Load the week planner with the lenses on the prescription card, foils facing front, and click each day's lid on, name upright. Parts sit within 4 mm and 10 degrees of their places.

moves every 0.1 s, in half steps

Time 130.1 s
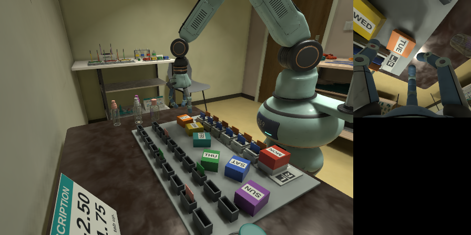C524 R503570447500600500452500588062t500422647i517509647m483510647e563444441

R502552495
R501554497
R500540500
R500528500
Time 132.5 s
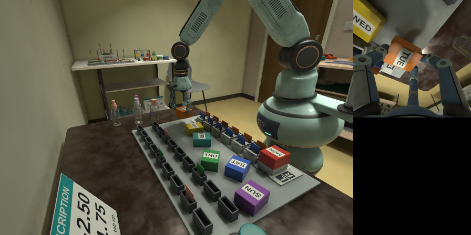C524 R504569445500600500452500587053t500442648i517516648m483516648e564443440

R537448445500476500500
R553482422500462500500
R561498411500454500500
R560500410498448501500
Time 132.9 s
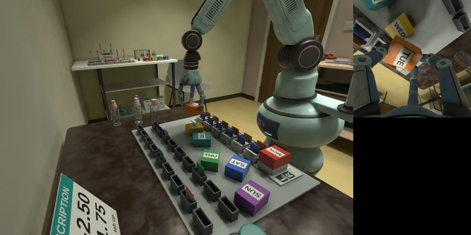C524 R515563430499600500431499572053t500442648i517516648m483516648e574436434

R561500411498446501500
R561500411498448501500
R561500411498448501500
R561500411500448500500
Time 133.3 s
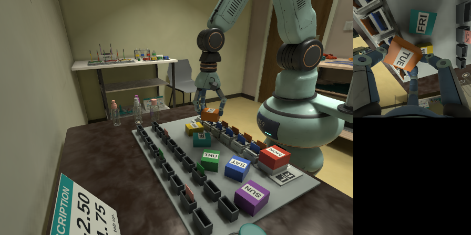C524 R529563411498600499408498539053t500442648i517516648m483516648e582432428

R561500411500448500500
R561500411498448501500
R561500411498448501500
R561500411499448503500
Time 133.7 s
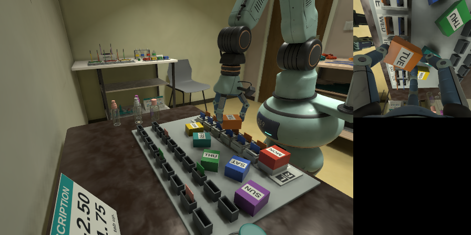C524 R542563391497600499400497500053t500442648i517516648m483516648e588431422

R562500410501446502500
R559502412500448500500
R551512423500460500500
R541520439498472501500
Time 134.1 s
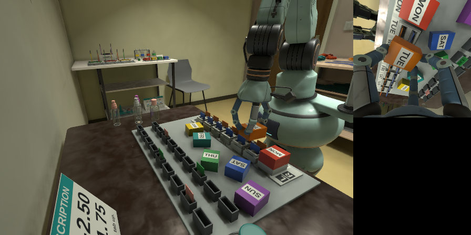C524 R555564373495600499407495464053t500442648i517516648m483516648e591431414

R521514467498484501500
R506504490
R500500500499500498500
hold
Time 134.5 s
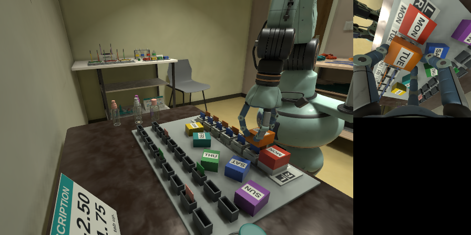C524 R558565369495600498410495457053t500442648i517516648m483516648e590432412

hold
R497518499
R497534499502500499500
R497534499
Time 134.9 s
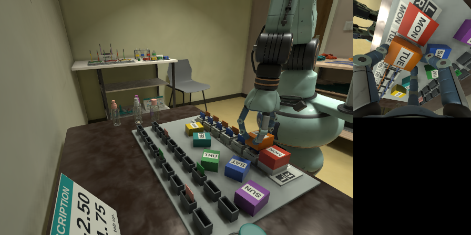C524 R558568369496600498410495457053t500442648i517516648m483516648e588434409

R499526498
R500520500
R500520500
R500520500
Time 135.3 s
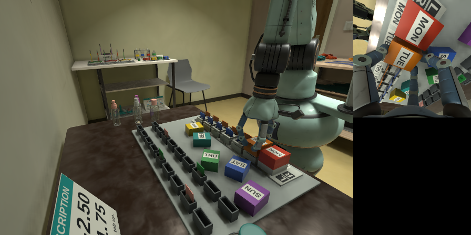C524 R558574369496600499410496457053t500442648i516516648m483515648e585437406

R500520500
R500520500
R500524500
R500518500
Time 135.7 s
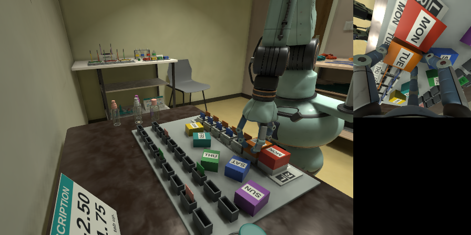C524 R558576369497600499410497457053t500442648i516515647m484515648e584438405

R500510500
R500502500
R500496500
R500496500
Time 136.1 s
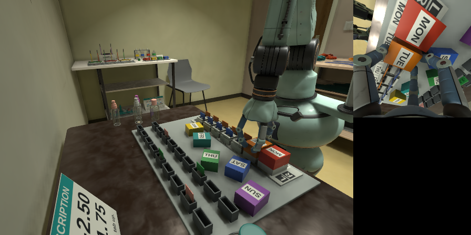C524 R558575369497600499410497457053t500442648i516516648m483515648e585437405

hold
hold
Rt500506499i500497499m500497499
Rt500501500i499500500m501500500
R500492500t500498500i502501500m498501500
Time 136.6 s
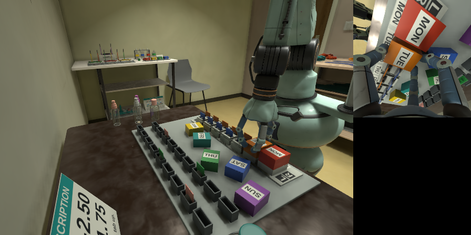C524 R558575369496600499410496457055t500441647i517516648m483516648e585437405

R498482501t500497501i504501500m496501500
R485468514t500491500i515506499m485506499
R469464531499502498500t500479498i535515498m466515498
R449476550501506497500t500483499i534515499m466515498
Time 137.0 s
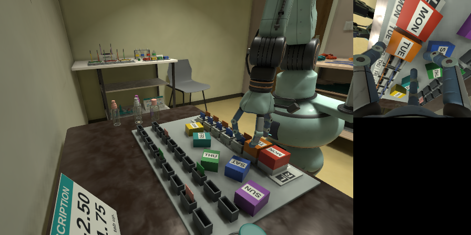C524 R554569372496600498409496458084t500429648i532523648m468523648e587434411

R436492564502508499500t500492499
R429500569502508499500t500503500i510504499m490504499
R429502569502508499500t500508500i503500499
R429502572502508499500t500509500
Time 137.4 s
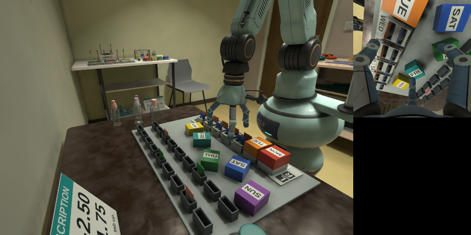C524 R539568386498600499407498463120t500424647i555532647m445533647e581435417

R429500572502508499500t500509500m500499500
R429500569502508499500t500509500
R429500569502510499500
R430500571502510499500
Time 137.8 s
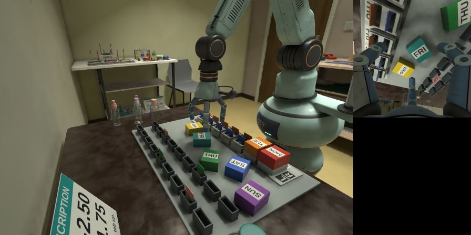C524 R526568400499600499405499469113t500434647i555532646m445532647e574437422

R431502568502508499500
R437506563502506499500
R447508551502506499500
R471504528
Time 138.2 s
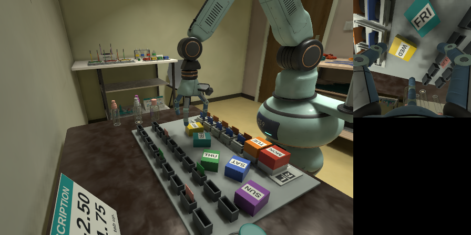C524 R510569415501600500403501475112t500436647i555532646m445532647e566442427

R491502509
hold
hold
Rt500490500i481489500m517490500
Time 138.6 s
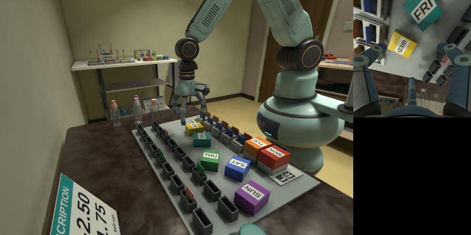C524 R509569416501600500403501475112t500436647i555532646m445532647e566442428

Ri484491502m517490501
Rt500492500i486492502m515491502
Ri488493501m512493501
Rt500498499i487493500m513493500
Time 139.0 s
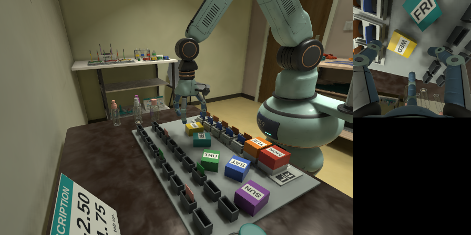C524 R509569416501600500403501475093t500426647i539522648m462522648e566442427

Rt500498500i487492500m513492500
Rt500498500i487492499m513493499
Rt500498500i488493498m512493498
hold
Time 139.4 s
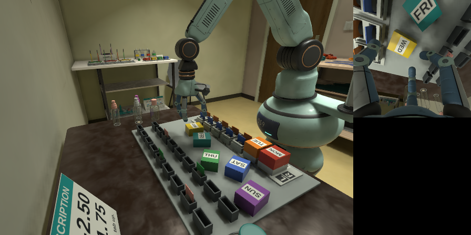C524 R509569416501600500403501475068t500423647i521512648m479512648e566442427

hold
Rm502499500
hold
R500504500
R500526500
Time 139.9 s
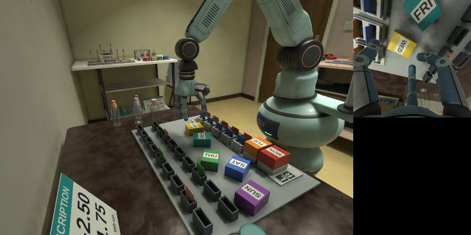C524 R509569416501600500403501475062t500423647i517510646m483510647e566442427

R500548500
R500550500
R500540500
R500528500
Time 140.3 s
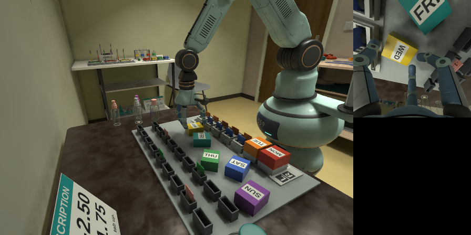C524 R509579416501600500403501475062t500423647i517510646m483510647e560447426

R500520500
hold
hold
hold
Rt500510500
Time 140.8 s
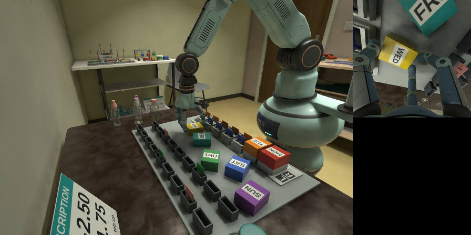C524 R509582416501600500403501475062t500423647i517510646m483510647e559449426

Rt500521502
Rt500521502
Rt500524500
Rt500528499i499496500m500496499
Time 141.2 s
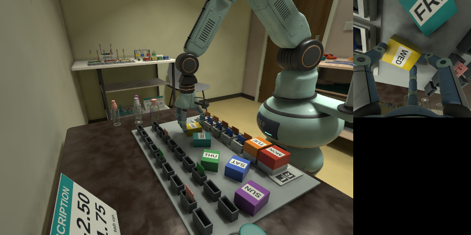C524 R509582416501600500403501475054t500438648i517514647m483514647e559449426

Rt500532497i499492499m500492498
Rt500532496i499485498m500486497
Rt500533495i497481496m503482495
Ri494480495m506480494
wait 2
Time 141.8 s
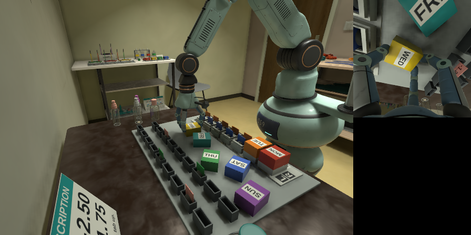C524 R509582416501600500403501475053t500443648i516516648m483516647e559449426

R500470500
R502438499
R508418494
R519416484500498500500
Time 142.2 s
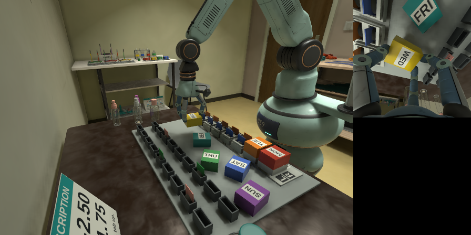C524 R510568415500600500403500475053t500443648i516517648m483516647e566442427

R543444465501496502500
R567478446499492503500
R578496436498490501500
R579498435498490501500
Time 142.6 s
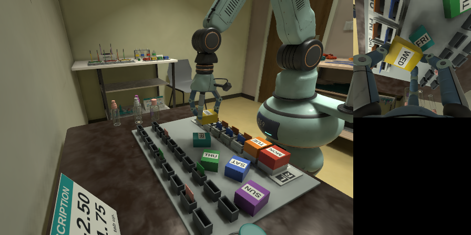C524 R522563405499600500405499470053t500443648i516517648m483516647e578435425

R578500436498490501500
R579500435498490501500
R581500435498490501500
R577502439497490504500
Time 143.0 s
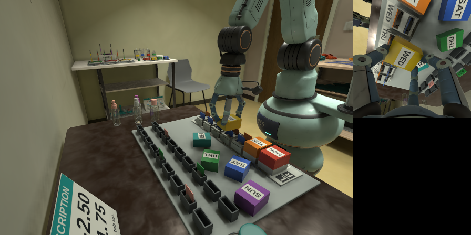C524 R542563389496600499408496462053t500443648i516517648m483516647e586431421

R568512448498490501500
R553518458498492501500
R529514477
R508504494
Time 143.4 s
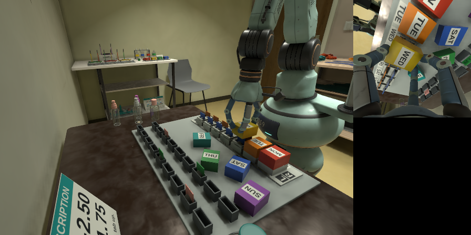C524 R551565382495600498410495458053t500443648i516517648m483516647e589431418

R500500500
R500500500499500498500
hold
hold
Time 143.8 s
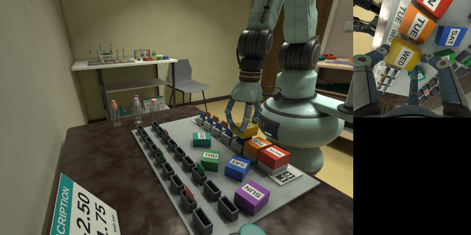C524 R552565382496600498409495458053t500443648i516517648m483516647e589431418

R498518501498500496500
R498534501499498494500
R498532501
R500524500
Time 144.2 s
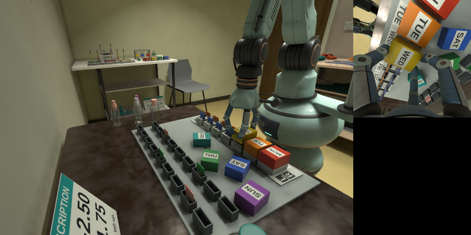C524 R551571382499600497410498457053t500443648i516517648m483516647e585434415

R501520502
R500520500
R500520500
R500520500
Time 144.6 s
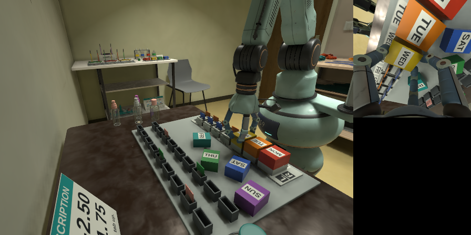C524 R551575382499600497410498457053t500443648i516516648m483516647e582436413

R500522500
R500524500
R500518500
R500510500
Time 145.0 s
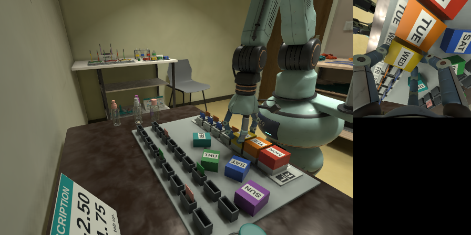C524 R551575382499600498410498457053t500443647i516516647m484516647e581436412

R500502500
R500496500
R500496500
R500496500
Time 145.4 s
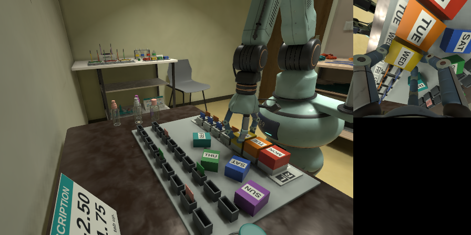C524 R551575382499600497410498457053t500443647i516516648m483516647e582436413

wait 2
R500498500t500506500i500496499m500496500
Rt500499500i499500500m501500500
R500492500t500498500i502501500m498501500
R500482500499502498500t500497500i504501500m496501500
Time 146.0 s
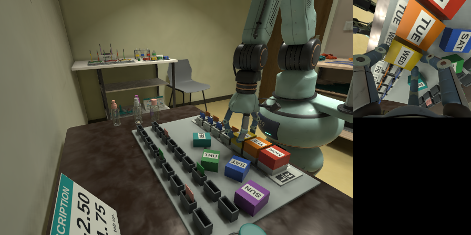C524 R551574382498600497410497457058t500440647i517518648m482518648e582435413

R496472497499510498500t500491500i515505499m485506499
R491470496500524500500t500478498i536515497m463516497
R480480492501550497500t500487500i534514498m467514499
R472488489500572496500t500493499i523509498m478508499
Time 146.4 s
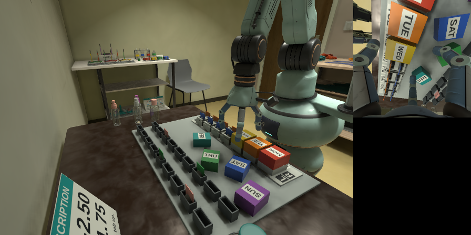C524 R548568381499600497401499484114t500423647i549531647m450531647e585433415

R467496488501584497500t500503500i509503499
R466500486501588497500t500507500
R466500486499590498500t500509500i501500500
R464500487499590498500t500510500
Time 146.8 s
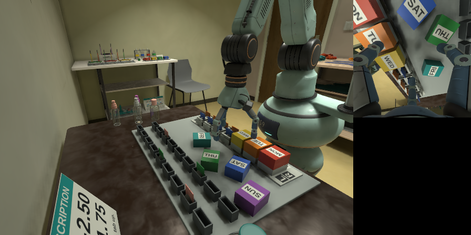C524 R542568378499600498409500541115t500430647i554532646m446532647e581436414

R465500488501590497500t500508500
R467500488501588497500
R466500486500590500500t500502500
R466500486500590500500
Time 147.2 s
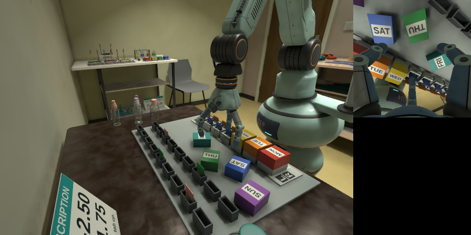C524 R533568375500600499464501593110t500437647i554532647m446532647e577439411

R467502488502590499500
R470504488502586499500
R475504490500572500500
R483504493500554500500
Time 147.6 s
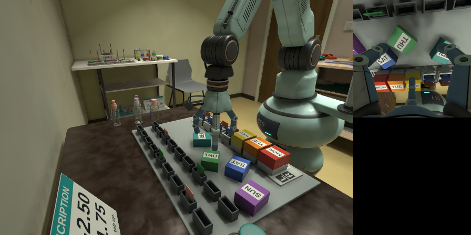C524 R527569373501600500517500599110t500437647i554532647m446532647e574442409

R489504496500530500500
hold
R500500500
hold
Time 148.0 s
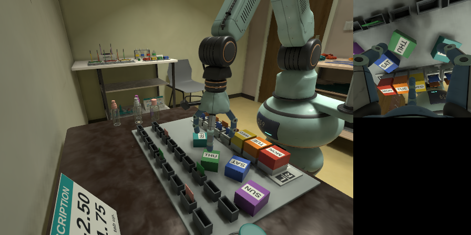C524 R526569372501600500530500595110t500437647i554532647m446532647e573443409

Rt500492500i491494500m509495500
Ri482489500m519489500
Rt500493500i485491502m515491502
Rt500494500i488493502m512493502
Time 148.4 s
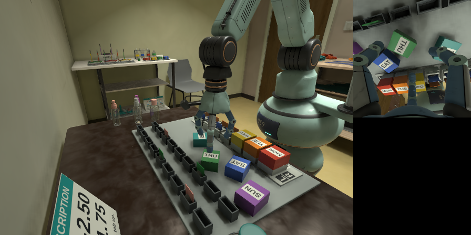C524 R526569372500600500530500595092t500429647i539523648m461523648e573443409

Rt500495500i489493501m512493501
Rt500496500i487493500m513492500
Rt500497500i487493499m513492499
Ri487493499m513492498
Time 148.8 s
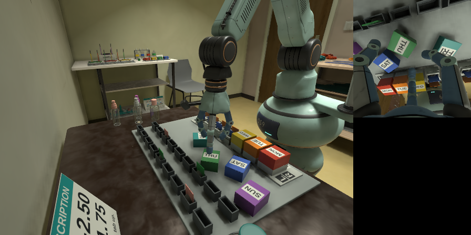C524 R526569372500600500530500595074t500423647i525515648m475514648e573443409

Ri490494499
Rm506497499
Ri497498499
hold
hold
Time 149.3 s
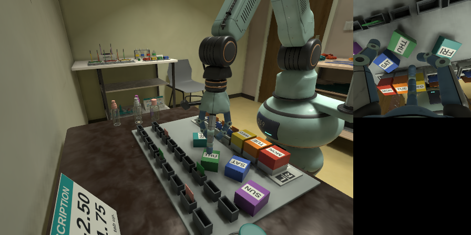C524 R526569372500600500530500595062t500423647i517510647m483510647e573443409

R500528500
R500552500
R499552498
R499540498
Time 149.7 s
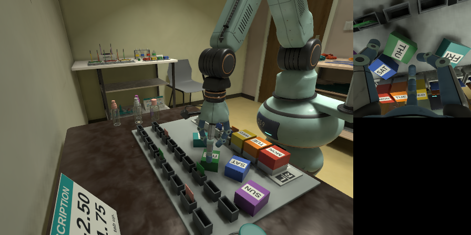C524 R526577372501600500530500595062t500423647i517510647m483510647e569447406

R500528500
R501518502
hold
R500502500
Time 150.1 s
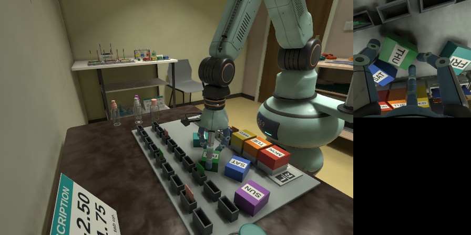C524 R526582372501600500530500595062t500423647i517510647m483510647e567449404

hold
hold
Rt500517502
Rt500520502
Rt500519501
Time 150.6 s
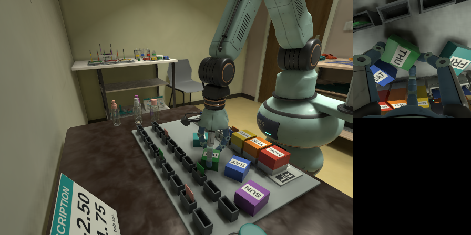C524 R526582372500600500530500595055t500435648i517512647m483512647e567449404

Rt500521500m500498500
Rt500526499i499495500m500495499
Rt500530498i499491499m500491498
Rt500533496i499485497m501485496
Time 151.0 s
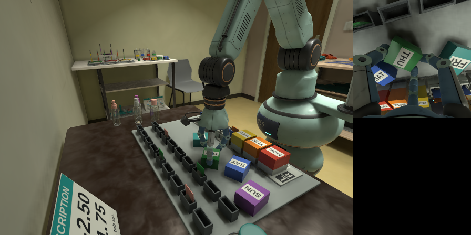C524 R526582372500600500530500595054t500442648i517516648m483516648e567449404

Rt500533496i497481495m503482495
Ri495480493m506480493
hold
hold
R500466500
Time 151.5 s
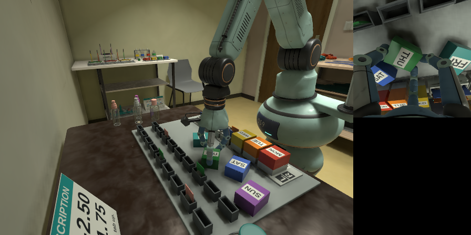C524 R526582372500600500530500595053t500442648i516515647m483515647e567449404

R500430500
R504420503501494502500
R506428508500484500500
R513450516500458500500
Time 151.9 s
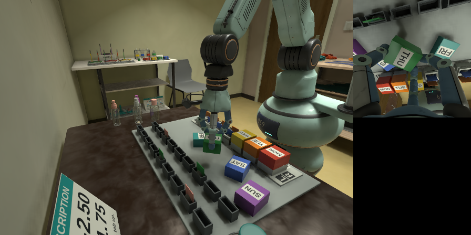C524 R527566373500600500524500597053t500442648i516515647m483515647e575441410

R520474526501432502500
R524490530501418502500
R528496533501412502500
R529500535501410502500
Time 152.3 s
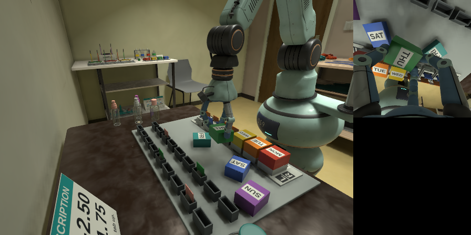C524 R532563379498600499467500594053t500442648i516515647m483515647e580436415

R527500536501408502500
R526500534503406501500
R528500533504408503500
R528500533502408504500
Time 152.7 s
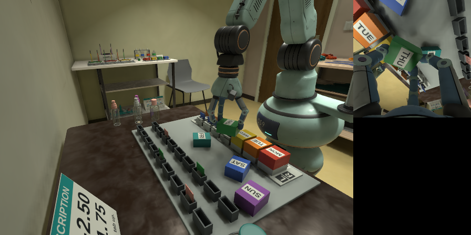C524 R537563386498600499418499558053t500442648i516515647m483515647e584433419

R528502533504408503500
R525502532504408503500
R522504529504410503500
R518512522503424501500
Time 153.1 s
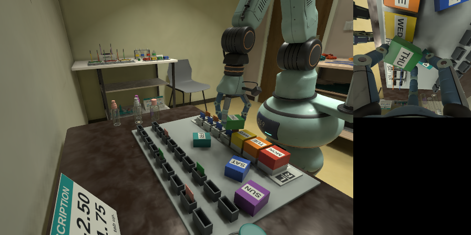C524 R543563394496600498401495484053t500442648i516515647m483515647e589430423

R512516514503444501500
R505512506503470501500
hold
R500500500
